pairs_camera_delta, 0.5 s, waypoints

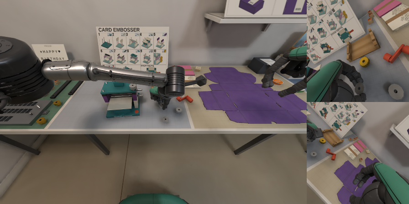R 338 -40 281, 0 69 72, -21 -70 68, 24, tips 15 27 125, 23 66 126, 6 67 126, -10 41 66, -21 39 59. L 43 10 479, 0 70 71, 27 69 -68, 21, tips 15 -27 124, 24 -63 125, 6 -63 125, -9 -40 59, -21 -40 53. Base. Head 0 32. Camera 389, 0 -69 -72

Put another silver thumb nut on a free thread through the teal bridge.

R: position x=+0 y=+0 z=+0 grip=+1 thumb thumb_x=+0 thumb_y=+0 thumb_z=+0 ring ring_x=+0 ring_y=+0 ring_z=+0 little little_x=+0 little_y=+0 little_z=-1 | L: position x=-33 y=-72 z=-71 rotation rx=+0.4 ry=-3.2 rz=-3.3 grip=-16 thumb thumb_x=+1 thumb_y=-11 thumb_z=-2 index index_x=-1 index_y=+6 index_z=-2 middle middle_x=+0 middle_y=+5 middle_z=-2 ring ring_x=-1 ring_y=-1 ring_z=-2 little little_x=+0 little_y=-2 little_z=-2 | base forward=+0 left=+0 turn_left=+0.0 | head pan=+0.1 tilt=+0.0
